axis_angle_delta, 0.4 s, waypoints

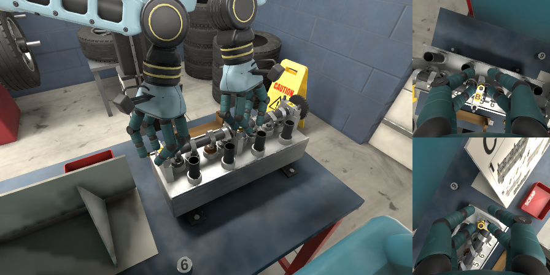R 487 -131 204, 15 -24 -96, -85 -52 0, 20, tips 19 -18 131, 19 18 131, -19 19 131, -19 -18 131. L 492 71 203, 28 9 -96, 30 -95 0, 20, tips 19 18 131, 19 -18 131, -19 -18 131, -19 18 131. Base. Camera 800 -191 509, -66 35 -66, 47 89 0

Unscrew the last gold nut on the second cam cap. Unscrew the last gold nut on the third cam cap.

right position: -1.6 0.0 0.0; rotation: -0.01 0.00 -1.00 58.2; gripper: 2.0; thumb: 0.0 0.0 0.0; index: 0.0 0.0 0.0; middle: 0.0 0.0 0.0; ring: 0.0 0.0 0.0
left position: -0.3 -1.5 0.0; rotation: 0.00 0.00 -1.00 58.0; gripper: 2.0; thumb: 0.0 0.1 0.0; index: 0.0 0.0 0.0; middle: 0.0 0.1 0.0; ring: 0.0 0.0 -0.1
base: 0.0 0.0 0.0
